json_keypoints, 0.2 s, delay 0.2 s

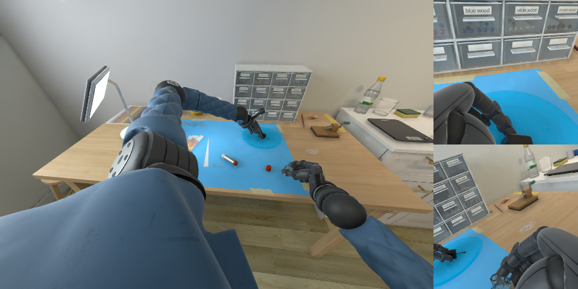R 515 338 74, -21 81 -54, 97 25 0, 26, tips 18 25 124, 25 68 125, 6 67 125, -13 42 60. L 577 624 22, 51 -33 -80, -39 -91 13, 7, tips 17 -29 124, 25 -61 125, 6 -44 68, -13 -41 60. Camera 153 85 471, 24 74 -62, 95 -31 0
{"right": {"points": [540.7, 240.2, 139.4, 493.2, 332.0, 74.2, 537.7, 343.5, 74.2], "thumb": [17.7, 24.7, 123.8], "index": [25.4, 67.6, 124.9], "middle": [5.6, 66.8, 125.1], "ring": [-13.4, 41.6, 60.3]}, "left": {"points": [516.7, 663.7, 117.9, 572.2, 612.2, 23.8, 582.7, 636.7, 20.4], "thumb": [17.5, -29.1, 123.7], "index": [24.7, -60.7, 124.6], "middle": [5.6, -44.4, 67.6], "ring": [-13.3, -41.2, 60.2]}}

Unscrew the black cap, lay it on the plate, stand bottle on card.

{"right": {"points": [540.5, 240.2, 139.7, 500.3, 333.9, 74.5, 530.1, 341.6, 74.4], "thumb": [19.2, 31.1, 122.6], "index": [25.4, 63.7, 124.1], "middle": [5.6, 64.5, 124.5], "ring": [-13.4, 41.6, 60.4]}, "left": {"points": [516.1, 664.2, 116.5, 572.9, 615.9, 21.9, 580.7, 634.2, 19.4], "thumb": [18.4, -33.2, 123.1], "index": [23.7, -56.6, 123.4], "middle": [5.6, -44.4, 67.9], "ring": [-13.3, -41.2, 60.6]}}
